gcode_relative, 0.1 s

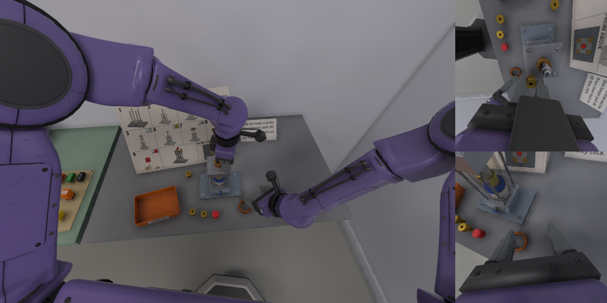R 434 -59 55, 52 45 -73, 66 -76 0, 65. L 467 44 184, 1 0 -100, 100 -7 1, 22. Base. Head 6 51. Camera 126 8 681, 62 6 -78, 10 -99 0

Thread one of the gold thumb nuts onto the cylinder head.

T2 G91 G1 X0.2 Y-0.1 Z-0.5 A0.0 B0.0 C-6.2 S0.0
